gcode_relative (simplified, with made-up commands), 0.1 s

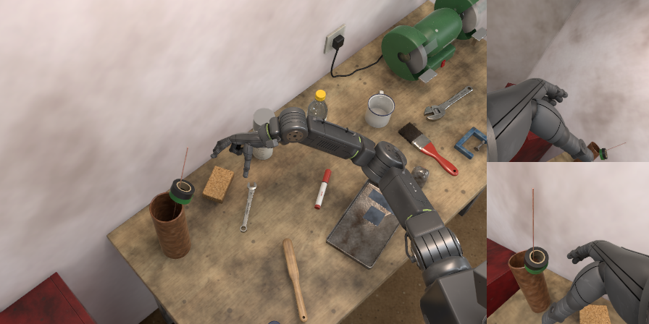R 463 -594 328, 56 41 -72, 63 -77 5, 81, tips 13 -11 103, 20 89 104, 5 89 106, -8 34 55, -18 33 50. L 387 69 565, 17 -98 -12, -98 -16 -12, 81, tips 13 10 103, 18 -89 104, 3 -89 105, -11 -90 102, -24 -88 86. Camera 636 167 1684, -13 -48 -87, -96 27 0

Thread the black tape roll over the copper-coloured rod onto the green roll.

T1 G91 G1 X0.0 Y-0.4 Z-0.1
